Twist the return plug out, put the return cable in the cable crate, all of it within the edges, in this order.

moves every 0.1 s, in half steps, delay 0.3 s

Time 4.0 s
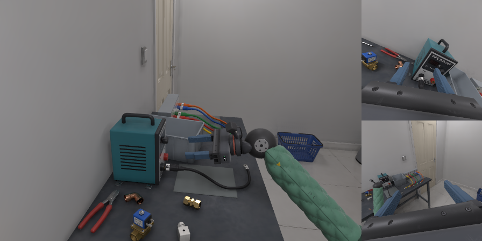C522 R725519409433514573572487569110e878551347 L507590416405524520514477596062e647648349

L503526532471500472500e431484513
L504526528471498472500e430484510
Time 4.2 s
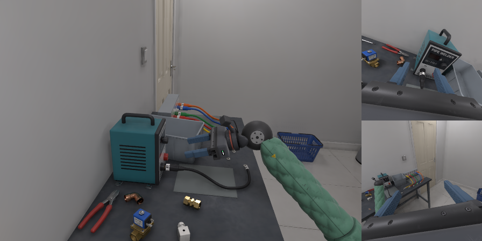C522 R725519409433514573572487569110e878552347 L507593420408535518514486598062e644646353

L507526527471498472500e428480510
L507524525469496472500e443474525
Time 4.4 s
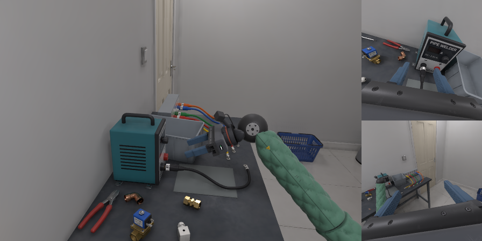C522 R725519409433514573572487569110e878551347 L507596423412546513512495599062e638644355

L508522521468496474500e465468542
L509518517470496474500
